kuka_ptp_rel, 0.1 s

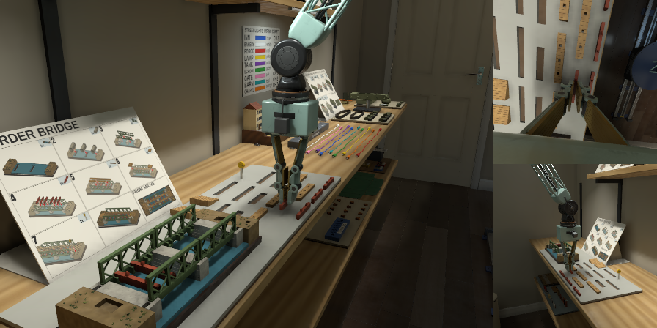R joints -7 46 101 0 34 98, 818 105 58, 0 0 -100, -100 1 0, 7. Torso joints 163. Camera 490 1019 430, 42 -86 -29, -90 -44 0

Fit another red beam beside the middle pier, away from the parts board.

PTP_REL {A1 -0.71, A2 -0.88, A3 -1.00, A4 -0.06, A5 1.98, A6 -0.63}
GRIP(0.3)
